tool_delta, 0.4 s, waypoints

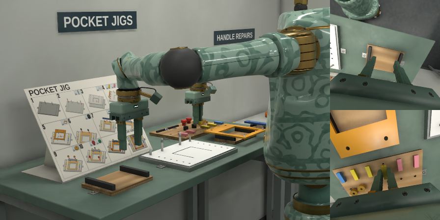R 123 420 1962, -1 100 0, -63 -1 -77, 13. L -102 352 1357, 0 100 0, -63 0 -78, 50. Base. Camera 479, 0 19 98, 100 2 0

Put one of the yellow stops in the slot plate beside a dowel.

R522566459501501500497 L500500500
